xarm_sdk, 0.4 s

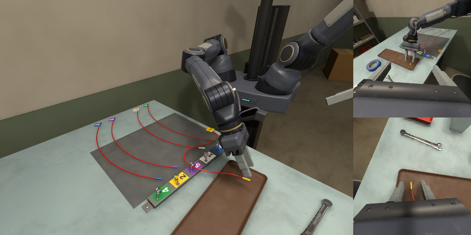R 594 240 50, 1 52 -85, 97 22 14, 43. L 439 389 238, 55 -72 -43, -84 -49 -25, 110. Camera 1008 333 447, -65 -57 -51, -65 76 -2
right.set_servo_cartesian([593.9, 239.8, 50.3, 170.6, -30.4, 107.5])
right.set_gripper_position(330)
left.set_servo_cartesian([439.0, 388.8, 238.2, -149.6, -60.2, -86.9])
left.set_gripper_position(850)

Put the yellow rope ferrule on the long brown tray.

right.set_servo_cartesian([593.5, 211.5, 130.6, 170.5, -30.5, 107.6])
right.set_gripper_position(558)
left.set_servo_cartesian([439.0, 388.4, 238.4, -149.4, -60.2, -87.0])
